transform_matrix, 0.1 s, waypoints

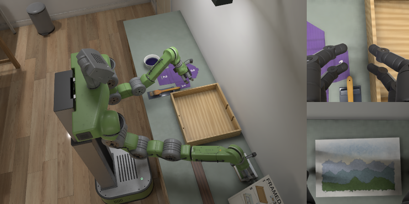R 749 -402 18, 45 2 -89, 5 -100 0, 126, tips 18 -93 134, 18 93 134, -18 93 134, -18 -92 135. L 603 231 123, 46 -11 -88, -7 -99 9, 34, tips 18 25 147, 18 -25 147, -18 -25 147, -18 25 146. Base. Camera 214 -871 1429, 7 59 -80, 98 -21 -7
right matrix: 0.890 0.052 0.453 0.749 0.048 -0.999 0.021 -0.402 0.454 0.003 -0.891 0.018; gripper: 0.126; thumb: 0.018 -0.093 0.134; index: 0.018 0.093 0.134; middle: -0.018 0.093 0.134; ring: -0.018 -0.092 0.135
left matrix: 0.884 -0.072 0.462 0.603 -0.024 -0.994 -0.109 0.231 0.467 0.086 -0.880 0.123; gripper: 0.034; thumb: 0.018 0.025 0.147; index: 0.018 -0.025 0.147; middle: -0.018 -0.025 0.147; ring: -0.018 0.025 0.146
base: 0.000 0.000 0.000

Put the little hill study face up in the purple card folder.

right matrix: 0.890 0.052 0.453 0.751 0.048 -0.999 0.021 -0.402 0.453 0.003 -0.891 0.018; thumb: 0.018 -0.074 0.146; index: 0.018 0.072 0.147; middle: -0.018 0.072 0.147; ring: -0.018 -0.074 0.146
left matrix: 0.885 -0.073 0.459 0.603 -0.024 -0.993 -0.112 0.231 0.464 0.088 -0.881 0.123; ring: -0.018 0.025 0.147
